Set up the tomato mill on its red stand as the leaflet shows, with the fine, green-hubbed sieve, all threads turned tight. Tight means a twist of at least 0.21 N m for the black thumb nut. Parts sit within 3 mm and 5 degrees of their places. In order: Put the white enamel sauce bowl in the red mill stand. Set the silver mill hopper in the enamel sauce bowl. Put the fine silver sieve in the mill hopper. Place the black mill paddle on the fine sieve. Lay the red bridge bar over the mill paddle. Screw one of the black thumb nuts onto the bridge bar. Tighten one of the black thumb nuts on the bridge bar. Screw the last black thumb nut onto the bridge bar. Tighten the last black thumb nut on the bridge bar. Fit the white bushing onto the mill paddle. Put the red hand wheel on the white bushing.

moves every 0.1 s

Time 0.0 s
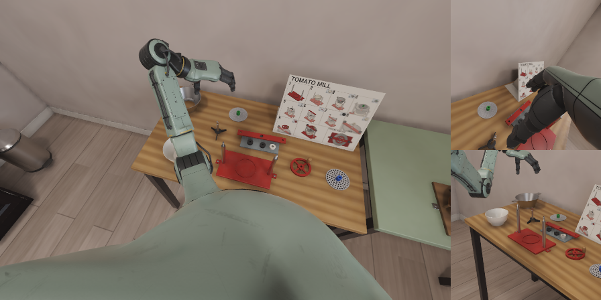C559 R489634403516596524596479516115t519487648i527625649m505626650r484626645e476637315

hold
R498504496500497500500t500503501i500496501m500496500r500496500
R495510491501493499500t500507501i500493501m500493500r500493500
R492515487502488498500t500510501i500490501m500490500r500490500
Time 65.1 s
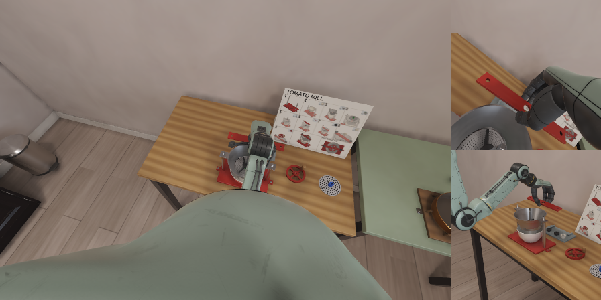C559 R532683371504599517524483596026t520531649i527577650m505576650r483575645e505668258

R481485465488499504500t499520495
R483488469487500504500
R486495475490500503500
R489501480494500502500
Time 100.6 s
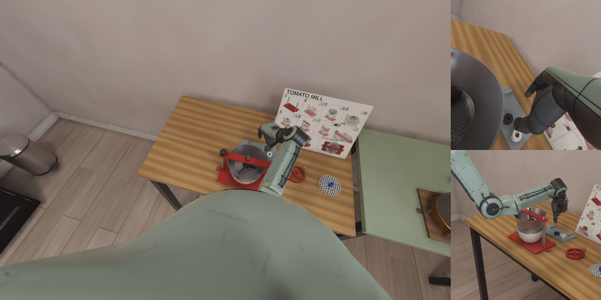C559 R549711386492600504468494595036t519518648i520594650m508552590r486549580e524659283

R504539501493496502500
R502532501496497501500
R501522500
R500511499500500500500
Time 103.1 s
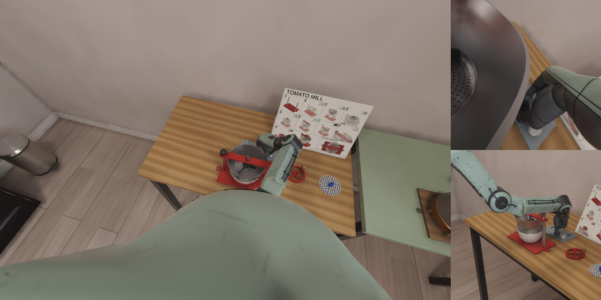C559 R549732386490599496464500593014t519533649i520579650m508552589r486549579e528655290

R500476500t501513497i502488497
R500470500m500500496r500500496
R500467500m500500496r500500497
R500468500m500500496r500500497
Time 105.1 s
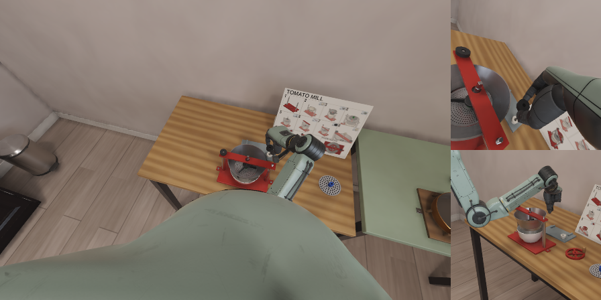C559 R551687366495599511472488595013t520534648i521578650m508554576r486552568e518665267

R505484462489503505500
R504492469489502504500
R503500476493502503500
R502507485496501502500
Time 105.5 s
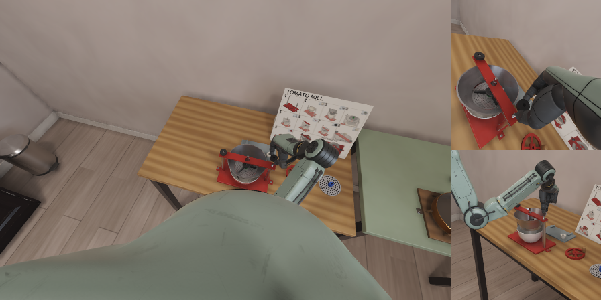C559 R552682348489599499478499597013t520534648i521578650m508554576r486552568e519665264

R500513494
R500511499
R500505500
hold
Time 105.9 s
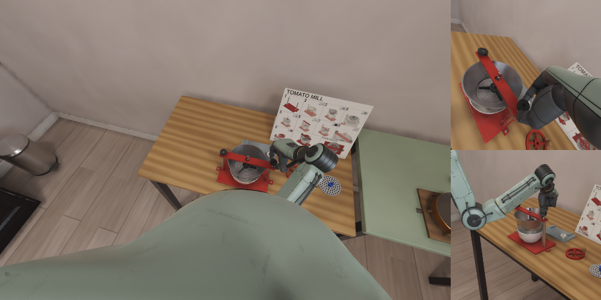C559 R552686347489599497477500597013t520534648i521578650m508554576r486552568e518666263

hold
R501502500
R501503500
R500504500
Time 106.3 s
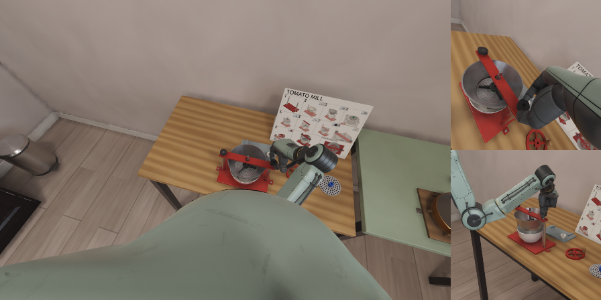C559 R553687347489599497477500597013t520534648i521578650m508554576r486552568e518666263

R500505500
R500506500
R500507500
R500505500
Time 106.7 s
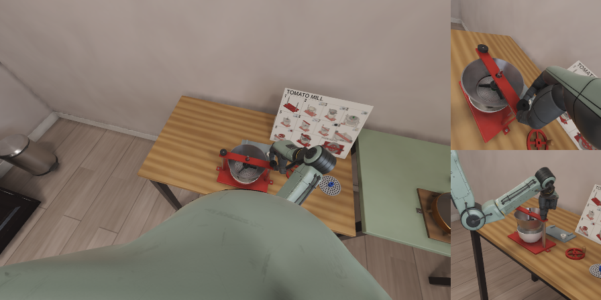C559 R553689347489599497477500597013t520534648i521578650m508554576r486552568e517666262

R500502500
hold
hold
R500502499500518500500
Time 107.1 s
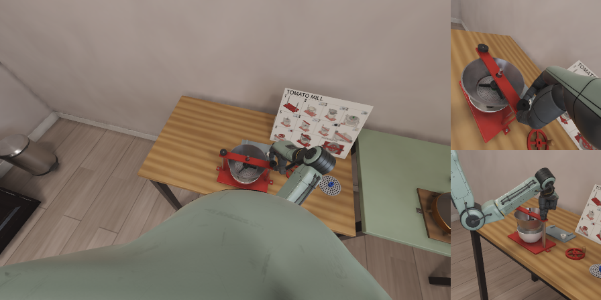C559 R553689347489599498481500598013t520534648i521578650m508554576r486552568e517666262

R500502498500535500500
R500501498500539500500
R500502498500537499500
R500502499500535499500
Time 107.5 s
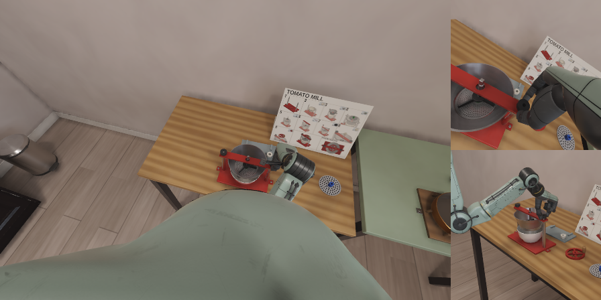C559 R553689346489599504537500593013t520534648i521578650m508554576r486552568e507668253

R500502499500534500500
R499502499501533500500
R499502499500532499500
R499502499500532499500
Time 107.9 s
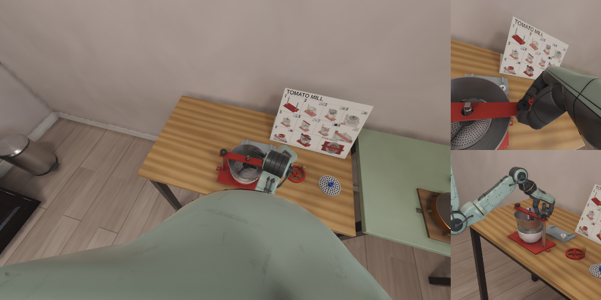C559 R553689346492599509577500563013t519534648i521578650m508554576r486552568e503669248

R499502499500533500500
R499502499499534500500
R499502500499535500500
R499502500500533500500
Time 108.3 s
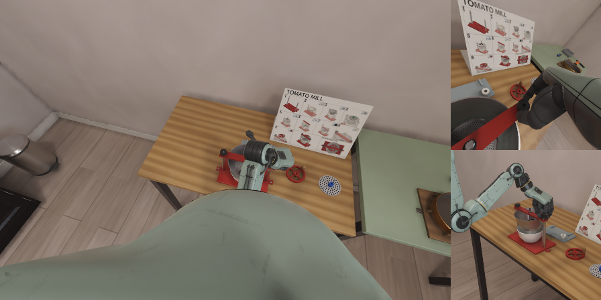C559 R552690346498599512599500517013t519534648i521578650m508554576r486552568e504668253

R499501500499520500500
hold
hold
R500502500500500500500t502511497i501490497
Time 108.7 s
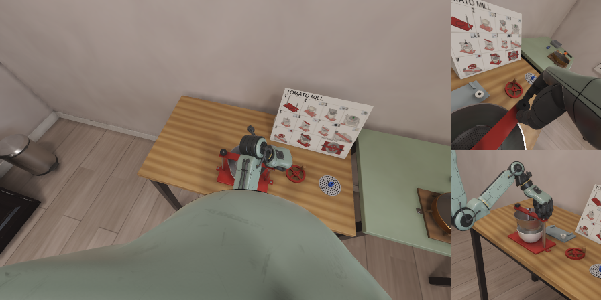C559 R552689346499599512600500505013t519534648i521578650m508554576r486552568e504668257

Rt501505499i500495499
R500503500t499500500i500500501
Rt499499500i500501500
R498504502498500500500t500499500
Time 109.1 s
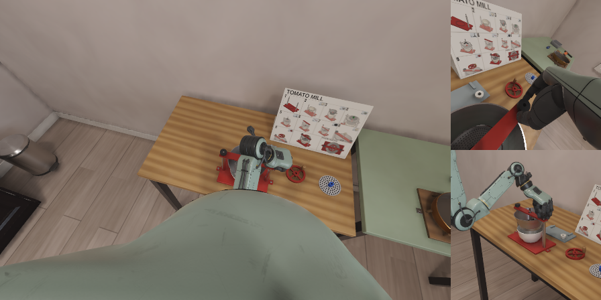C559 R552690346499599512600500505015t519532649i521579650m508554576r486552568e504668256

R489502513493497499500i500501499
R480499520489494499500t501498500i500501500
R489499507492494499500t500496500i500500499
R502500486497493500500
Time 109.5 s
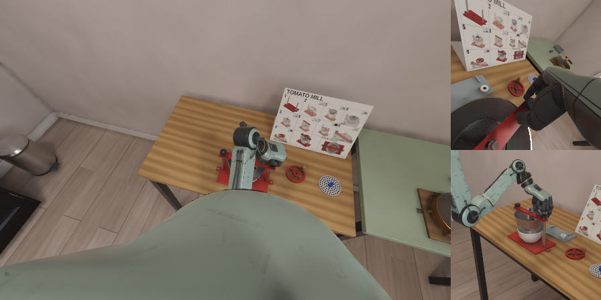C559 R548690349501600500599499514020t519530648i521585650m508554576r486552568e505667262

R504499471499493501500t500498500i500497499
R503499467500494500500t500499500
R516500483500494500500i500489499
R529500504500494500500i501492499
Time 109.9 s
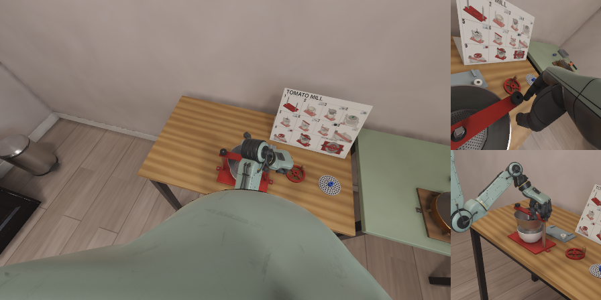C558 R554690342500600500597500524020t519529648i520581649m508554576r486552568e504668255

R517501518500494500500t500499500i500500501m500499506r500498505
R497501524500493500500i499503501m500498509r500499506
R492499527500493499500m500498509r500499506
R493499526501494499500t507504501m500499504r500499505
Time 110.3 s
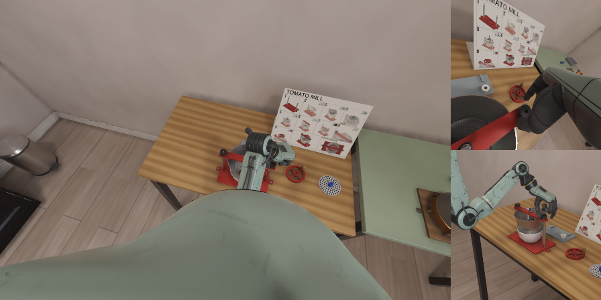C559 R554690351500600500594500534027t516522649i520583650m508552585r486550574e506668261

R481500511501494500500t508508500m500500502
R470500493500493500500t505508500
R486500481500493500500t500502500m500500502r500499502
R507500476501494500500t499499500
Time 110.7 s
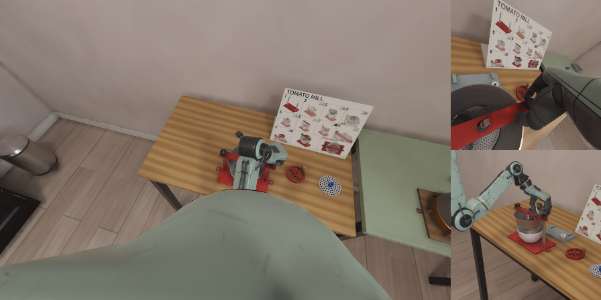C559 R548690348500600500590500543020t521530649i520587651m508552587r487549577e504668255

R513500474500494500500t498498500
R512501473499494500500
R520500491500494500500i500492499
R527499512500494500500i500495499m500501501
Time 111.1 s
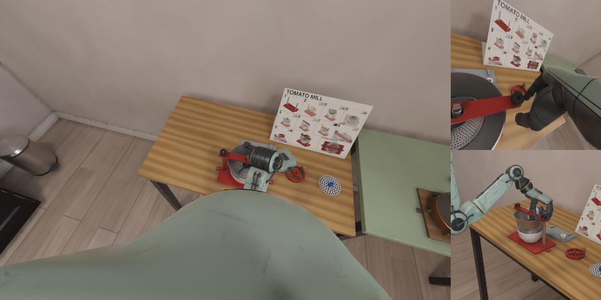C559 R555690342500600500585500552020t520528649i520584650m508552587r487548578e503669249

R512500521500494500500i500499500m500501502r500500501
R490501521500494500500i500501500
R483500523500493500500r500500501
R484500523501493499500t506504500r500500501
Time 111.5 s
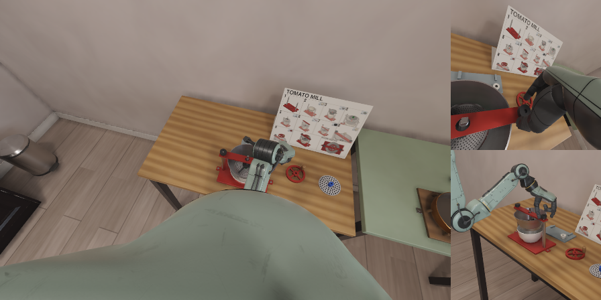C559 R553690351500600500579500561027t516522649i520584650m508553589r487548579e505668256

R478500506501494499500t507508500
R475500485500494500500t504506499
R492500477500493501500t501501500
R513500479500493501500t499499500
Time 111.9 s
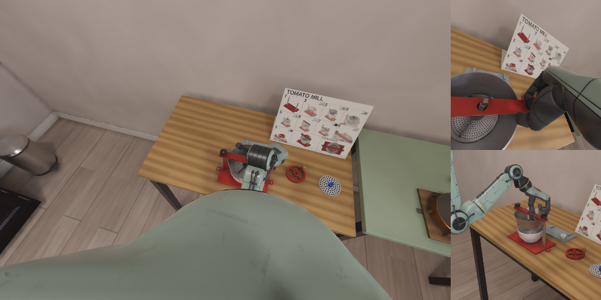C559 R547690346500600500573500569022t521529649i521588651m508553589r487548579e503668249

R520500479500494500500
R520501478500494500500i499493499
R522500498500494500500i500491499
R522499520500494500500i500494499
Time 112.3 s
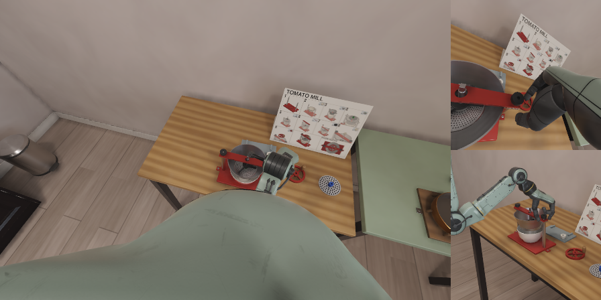C559 R557690344500600501565500576020t520528649i520583650m508553589r487548579e502669247

R505500523500494500500i500499500
R485501517500494500500i500501500
R477500517500494499500
R477500517500494499500t506504500
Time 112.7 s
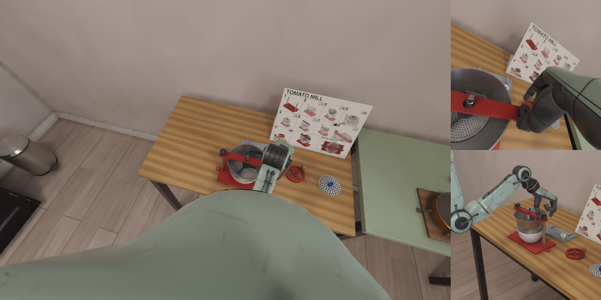C559 R552690350500600499559500581027t514522649i520584650m508553589r487548579e504668253

R478500499501494500500t507508499
R481501478501493501500t504506499
R499501475500493501500t501501500
R518499484500494500500t499499500
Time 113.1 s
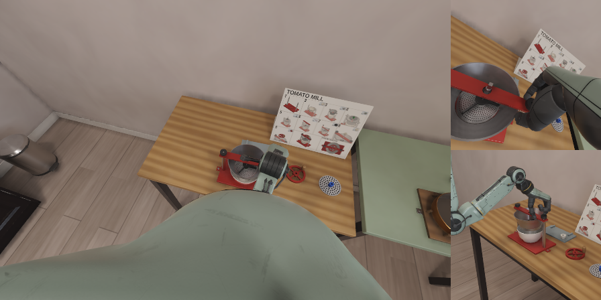C559 R548690345500600500548500587022t521529648i521588650m508553589r487548579e502669246

R526500486500494500500
R526501486499494500500
R522500504499494500500i499491499
R515499525500494500500
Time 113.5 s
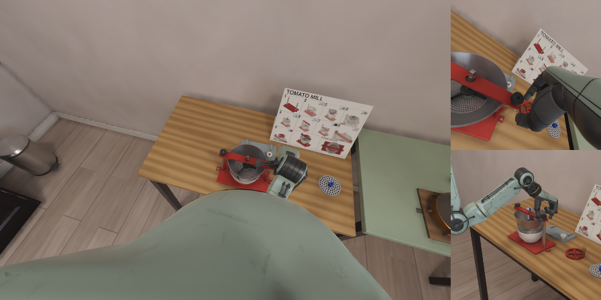C559 R557690345500600500540500592021t520528648i520584650m508553589r487548579e504669250

R497499524500494500500i500499500
R480500512500494500500i500501500
R473500509500493500500
R473500509501493500500
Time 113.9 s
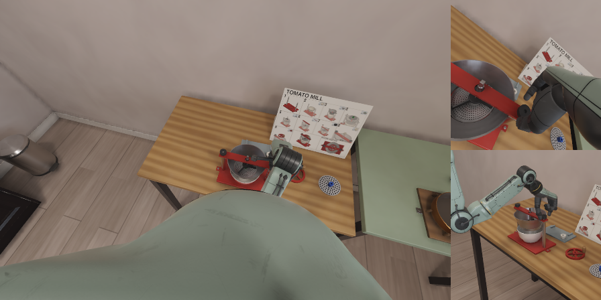C559 R550690351500600500529500596027t517522649i520584650m508553589r487548579e506668254

R479500492501494500500t507508500
R489501472500494500500
R506501477500494500500t501502500
R522500491500494501500t499499500
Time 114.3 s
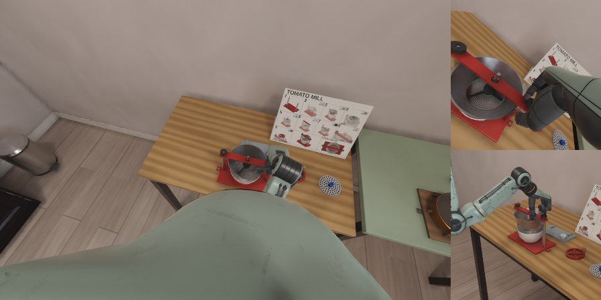C559 R548690344500600501520499598022t521529648i521587650m508553589r487548579e503669248

R529500495500494500500t498499500
R530501494499494500500
R520500510499494500500i499491499
R507499529500494500500
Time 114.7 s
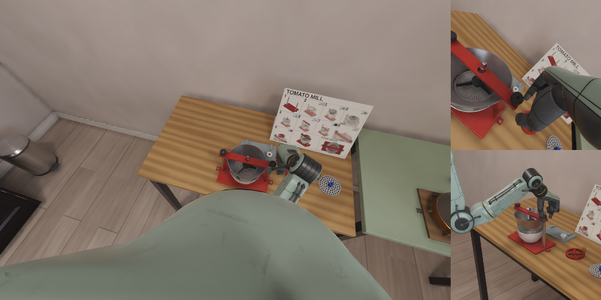C559 R558690347500600500510500599021t519528648i520584650m508553589r487548579e508668254

R490499522500493500500i500499500
R477500505500493500500i500501500
R471500500500494500500
R472500501500494500500t506504500
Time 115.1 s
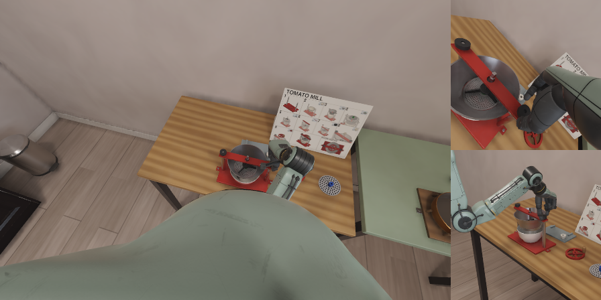C559 R549690350500600500500500600027t516522649i520584650m508553589r487548579e509668257

R483500486501494500500t508508500
R497501470500494500500t505507500
R512501480500493501500t501501500
R524500498500493501500t499499500
